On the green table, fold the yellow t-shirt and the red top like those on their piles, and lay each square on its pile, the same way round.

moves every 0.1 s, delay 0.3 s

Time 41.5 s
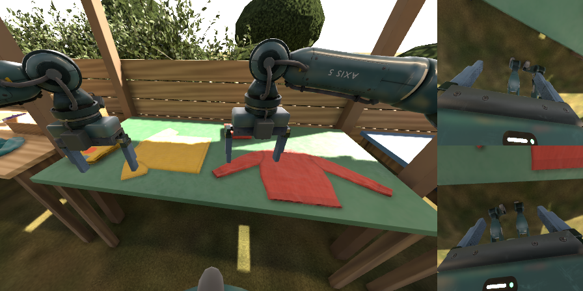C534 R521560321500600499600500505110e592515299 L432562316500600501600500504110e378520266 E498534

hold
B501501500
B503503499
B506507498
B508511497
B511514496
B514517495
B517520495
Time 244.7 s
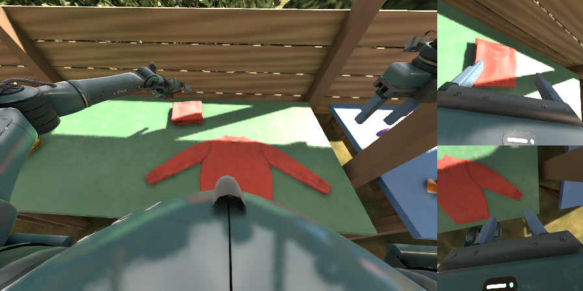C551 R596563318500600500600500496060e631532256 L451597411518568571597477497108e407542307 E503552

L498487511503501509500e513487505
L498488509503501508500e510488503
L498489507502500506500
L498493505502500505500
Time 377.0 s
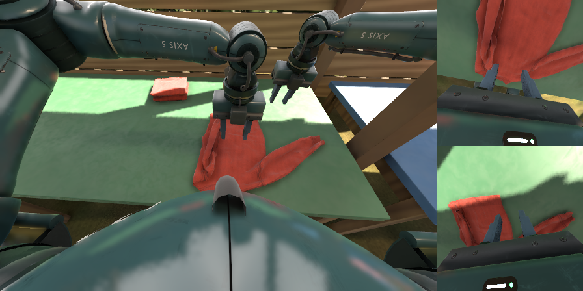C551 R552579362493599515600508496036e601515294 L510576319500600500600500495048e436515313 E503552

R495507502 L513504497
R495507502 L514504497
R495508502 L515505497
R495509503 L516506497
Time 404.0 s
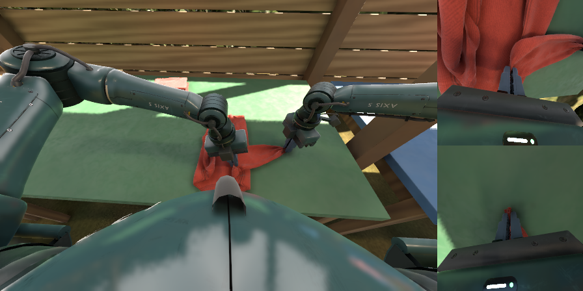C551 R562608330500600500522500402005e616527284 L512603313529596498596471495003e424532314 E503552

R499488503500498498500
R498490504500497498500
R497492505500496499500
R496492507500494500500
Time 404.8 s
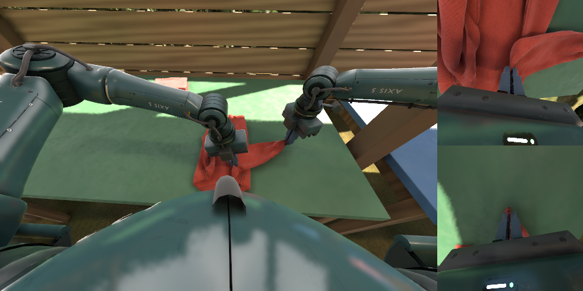C551 R560599333503600501532500405005e613523286 L512603313529596498596471495003e424532314 E503552

R491495515500491500500
R491496515500491500500
R490496514501491500500
R489497513501490500500
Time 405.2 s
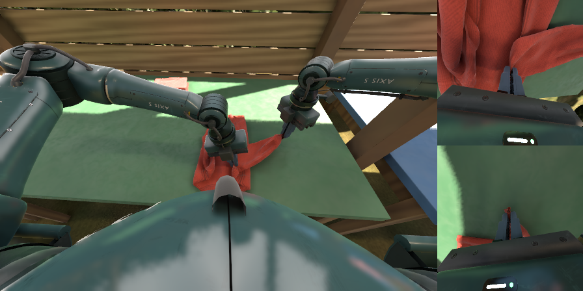C551 R557596340503600501545500411005e609522290 L512603313529596498596471495003e424532314 E503552

R489498513500490500500
R489499513500490500500
R488498513500489500500
R487498512500489500500
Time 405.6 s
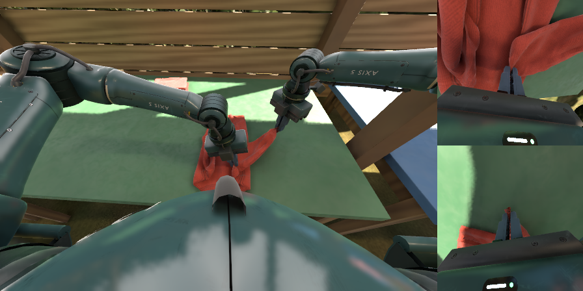C551 R552595346502600502557500418005e604523294 L512603313529596498596471495003e424532314 E503552

R486499512500489500500
R486499512500489500500
R486499511501488500500
R486499510501488500500
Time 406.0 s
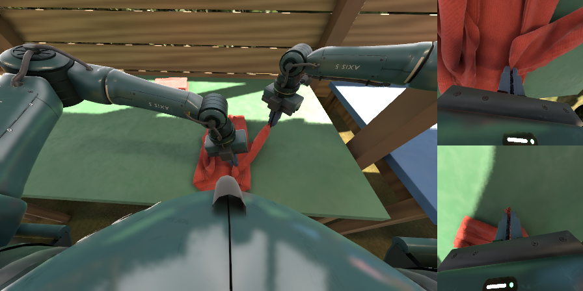C551 R546594351502600502570500429005e598523298 L512603313529596498596471495003e424532314 E503552

R486500510500489500500
R486501509500489500500e484499508
R487501508500489500500
R487501507500490500500 L500500500
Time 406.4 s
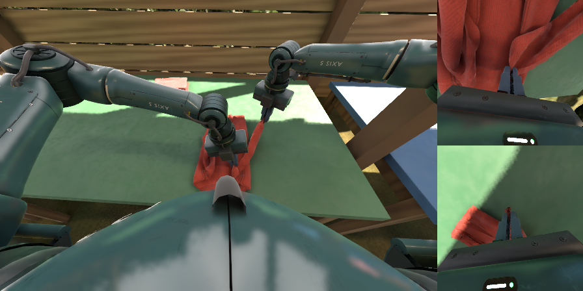C551 R541594355502600503581500441005e592524302 L512603313529596498596471495003e424532314 E503552

R486502507500490500500
R486503507500490500500
R487503506501490500500
R488503505501491500500
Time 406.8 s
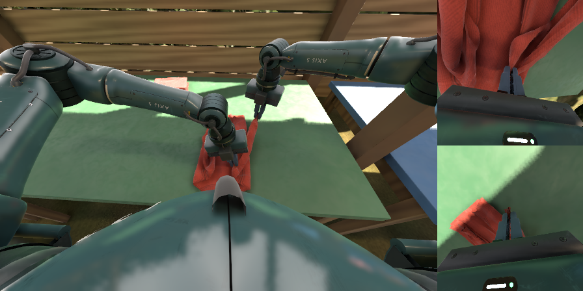C551 R535594359501600502589500454005e585525305 L512603313529596498596471495003e424532314 E503552

R488503505500491500500
R488503504500491500500
R487503504500492500500
R487503504500493500500
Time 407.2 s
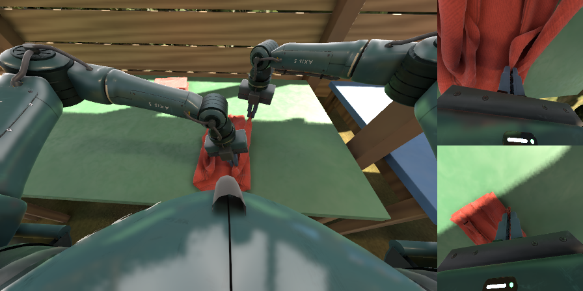C551 R529596361501600503595500470005e580527307 L512603313529596498596471495003e424532314 E503552

R487504503500493500500
R488505503500493500500
R489506503500493500500
R491506503500494500500
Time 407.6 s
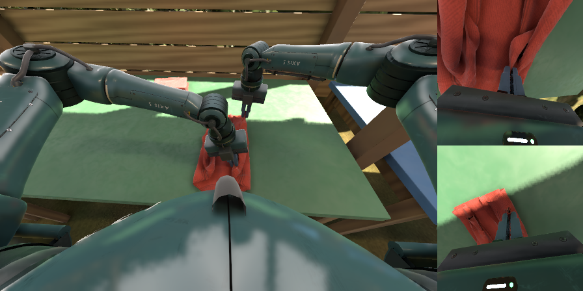C551 R523597363500600503598500481005e575528308 L512603313529596498596471495003e424532314 E503552

R494506501501495500500
R497507501501495500500
R499510500500496500500
R500511500500498500500
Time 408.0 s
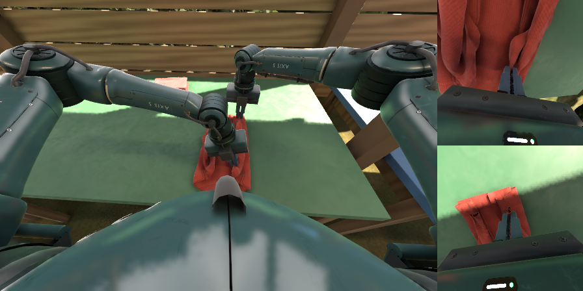C551 R519599364500600503599500489005e571530309 L512603313529596498596471495003e424532314 E503552

R500507500500499500500
hold
hold
R500500500
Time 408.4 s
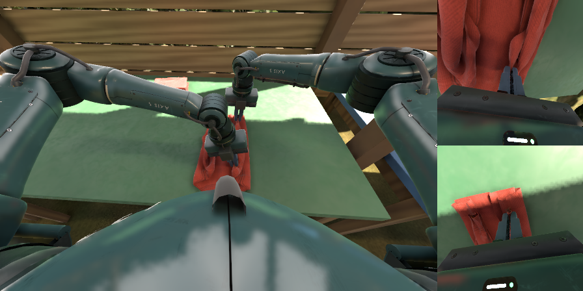C551 R519603364500600503600500494005e570532310 L512603313529596498596471495003e424532314 E503552

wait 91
L499500500500500500510
R499500500500500500507 L498500500500500500508
L497500500
R499500500500500500511 L497500500500500500505
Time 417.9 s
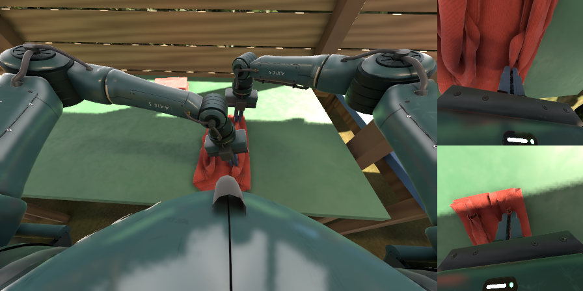C551 R519603364500600503600500494005e570532310 L512603313529596498596471495008e424532314 E503552

L497500500
R499500500500500500506 L498500501500500500508
L498500501
R499500500500500500505 L498500500500500500505
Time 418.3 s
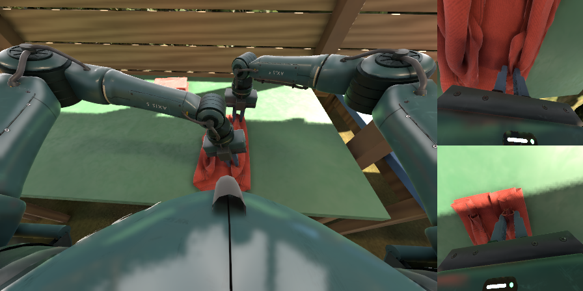C551 R518603364500600503600500494020e570532310 L511603313529596498596471495020e423532313 E503552

L497500500
R499499500 L497499500
R499493500 L497494500500499500500
R500486500500500500503 L497488500500498500500
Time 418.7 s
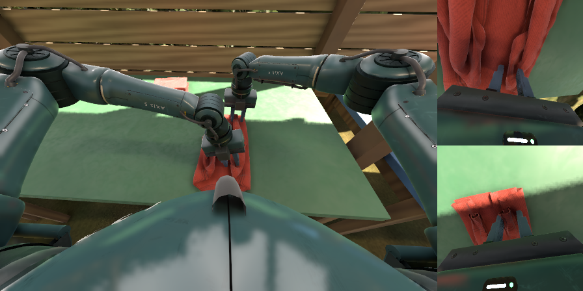C551 R518603364500600503600500494028e570533310 L510603313529596498596471495028e422532313 E503552

R500484500 L496485501500498500500
R500484500 L496485501500498500504e496487497
R500485500 L496486500e496488497
R500486500 L496487500499498500505
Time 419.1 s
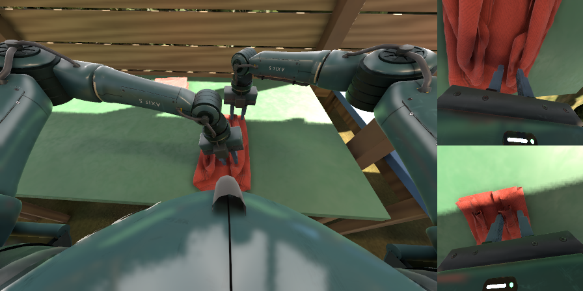C551 R518599364500600503600500494031e570530310 L508598313529596499596471497028e420530312 E503552

R500489500499502501500 L495489500499497500500
R501493499499505501503 L495492500499496500500
R504493497499507502500 L494493501499495500500
R506493495499507503503 L493493501498493500500
